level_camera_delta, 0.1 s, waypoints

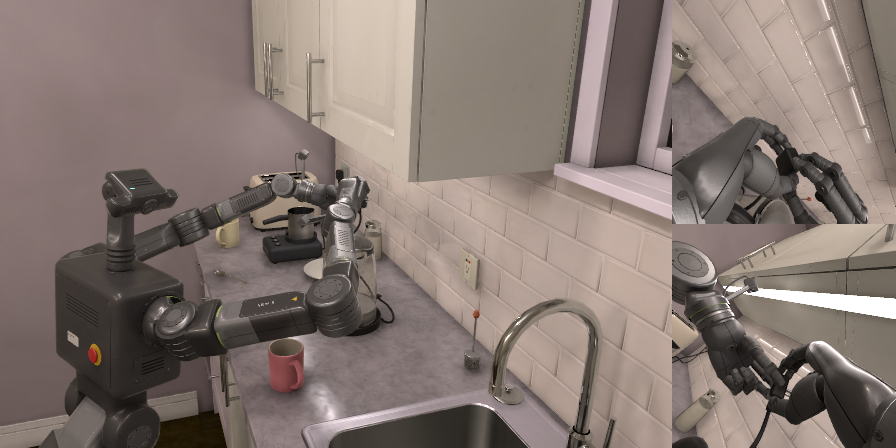R 56 488 1579, 35 48 81, -3 -85 52, 34, tips 16 21 124, 23 70 125, 6 70 125, -10 43 56, -22 41 51. L 60 496 1599, 68 -1 -74, -70 -33 -63, 34, tips 15 -21 125, 24 -70 126, 6 -71 125, -10 -41 66, -22 -39 60. Base. Camera 800, 0 33 94, 100 0 0

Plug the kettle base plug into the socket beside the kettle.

R500500500500500501485t503537486i498481494m500481492r500500500l501499501 L500500500500500500482t502473492i498512496m500514495r500500498l501500498 B500499500
